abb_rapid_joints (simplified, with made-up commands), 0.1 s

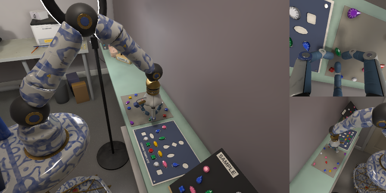R joints 5 36 -15 104 13 42 -80, 502 -136 866, -1 0 -100, 61 79 -1, 23, tips 0 -20 132, 17 9 132, -16 10 132. Torso joints 523. Base. Camera 43 -568 1467, 55 58 -60, 73 -68 1
MoveAbsJ [5.1,36.3,-15.4,103.6,13.1,42.3,-79.6], v10, fine, tool0;
g_MoveTo 22.8;
Set_thumb [0.0,-19.9,132.3];
Set_index [16.9,9.4,132.3];
Set_middle [-16.5,9.6,132.0];
Set_torso [523.3];
Set_base [0.0,0.0,0.0];

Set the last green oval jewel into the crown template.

MoveAbsJ [5.2,36.5,-15.3,103.6,13.3,42.0,-79.7], v10, fine, tool0;
g_MoveTo 23.0;
Set_thumb [0.0,-19.5,132.2];
Set_index [16.5,9.3,132.3];
Set_middle [-16.6,9.6,132.0];
Set_base [0.1,0.0,0.0];
